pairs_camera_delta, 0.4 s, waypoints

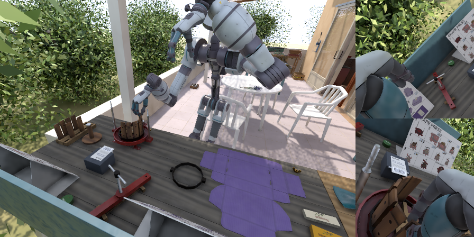R -265 -37 1149, -12 88 46, -74 22 -63, 3, tips 21 47 153, 29 71 154, 6 70 154. L 18 -275 708, -4 87 49, 66 -35 66, 119, tips 21 14 152, 30 -130 154, 6 -130 154. Base. Camera 743, 4 -87 -49

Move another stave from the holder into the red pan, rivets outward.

R: position x=+0 y=+9 z=+5 rotation rx=-0.1 ry=+0.0 rz=+0.1 grip=-3 thumb thumb_x=+2 thumb_y=+15 thumb_z=-5 index index_x=+0 index_y=-9 index_z=-3 middle middle_x=+1 middle_y=-5 middle_z=-2 | L: position x=+0 y=+0 z=+0 | base forward=+0 left=+0 turn_left=+0.0
